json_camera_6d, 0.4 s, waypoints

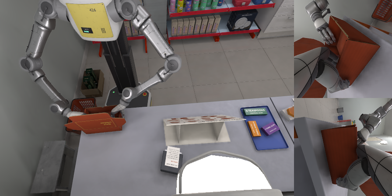R -434 206 1146, 37 91 18, 93 -36 -4, 23, tips 15 31 135, 25 70 135, 6 70 135, -11 70 131. L -194 169 1140, 14 93 35, 99 -15 -1, 24, tips 15 -31 134, 25 -73 136, 7 -71 135, -11 -71 131. Base. Camera 1886, -7 -52 -85
{"right": {"position": [-0.434, 0.206, 1.146], "rotation": [-0.027, -0.180, 0.983, 0.930, -0.365, -0.041], "gripper": 0.023, "thumb": [0.015, 0.031, 0.135], "index": [0.025, 0.070, 0.135], "middle": [0.006, 0.070, 0.135], "ring": [-0.011, 0.070, 0.131]}, "left": {"position": [-0.194, 0.169, 1.140], "rotation": [-0.045, -0.345, 0.938, 0.989, -0.148, -0.007], "gripper": 0.024, "thumb": [0.015, -0.031, 0.134], "index": [0.025, -0.073, 0.136], "middle": [0.007, -0.071, 0.135], "ring": [-0.011, -0.071, 0.131]}, "base": [0.000, 0.000, 0.000]}

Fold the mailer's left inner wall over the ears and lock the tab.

{"right": {"position": [-0.435, 0.210, 1.151], "rotation": [-0.027, -0.144, 0.989, 0.931, -0.363, -0.028], "gripper": 0.023, "thumb": [0.015, 0.032, 0.135], "index": [0.025, 0.069, 0.136], "middle": [0.006, 0.070, 0.135], "ring": [-0.011, 0.070, 0.131]}, "left": {"position": [-0.190, 0.170, 1.140], "rotation": [-0.044, -0.339, 0.940, 0.990, -0.138, -0.003], "gripper": 0.018, "thumb": [0.016, -0.034, 0.133], "index": [0.025, -0.070, 0.135], "middle": [0.007, -0.068, 0.135], "ring": [-0.011, -0.064, 0.131]}, "base": [0.000, 0.000, 0.000]}
